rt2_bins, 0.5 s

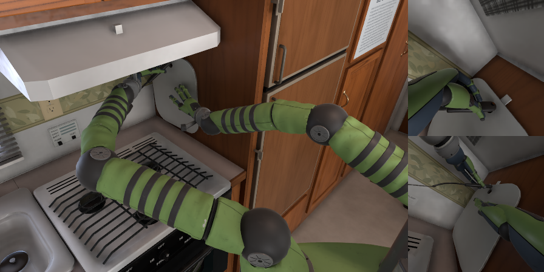R 679 452 149, 59 25 -77, 70 31 64, 31, tips 62 122 84, 27 162 112, 4 174 118. L 771 557 316, 68 -72 -14, -73 -67 -11, 19, tips 15 -24 147, 23 -59 145, 7 -58 144. Camera -358 355 783, 82 2 -57, 2 -100 0

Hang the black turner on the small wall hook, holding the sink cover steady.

0 127 129 128 126 126 130 188 128 128 128 128 128 128 128 127 129 128 128 128 126 125 128 246 128 128 128 128 128 128 128 128 128
